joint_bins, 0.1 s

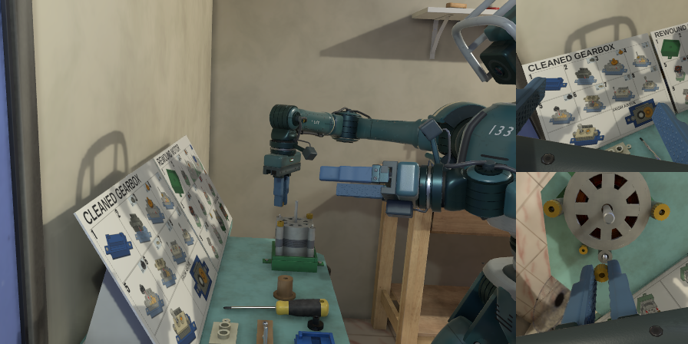R joints 88 46 -81 95 -91 97 -95, 492 -232 147, 0 0 -100, 60 80 0, 14. L joints 35 84 -35 138 14 -26 -130, 476 220 297, 89 -45 -7, -44 -81 -38, 110. Torso joints 396. Base. Camera 670 921 453, -10 -98 -20, -99 9 4

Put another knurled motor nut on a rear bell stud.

126 128 127 128 127 127 116 18 128 128 128 128 128 128 128 255 128 128 128 128
